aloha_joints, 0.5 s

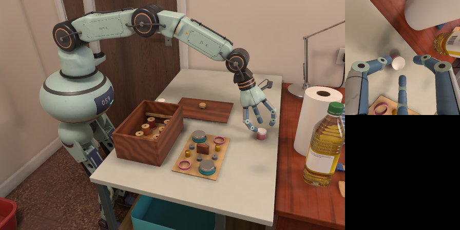R joints 3 68 43 -5 38 74, 782 -51 864, 41 -8 -91, 26 -95 20, 51, tips 0 -33 147, 29 17 147, -29 16 147. Torso joints 303. Base. Camera 794 -931 1426, -33 79 -52, 94 34 -7
[0.044, 1.190, 0.756, -0.095, 0.665, 1.287, 0.36, 0.000, -0.033, 0.147, 0.029, 0.017, 0.147, -0.029, 0.016, 0.147, 0.303, 0.000, 0.000, 0.000]

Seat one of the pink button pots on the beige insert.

[0.042, 1.227, 0.763, -0.112, 0.611, 1.303, 0.29, 0.000, -0.028, 0.147, 0.025, 0.014, 0.147, -0.024, 0.013, 0.147, 0.303, 0.000, 0.000, 0.000]
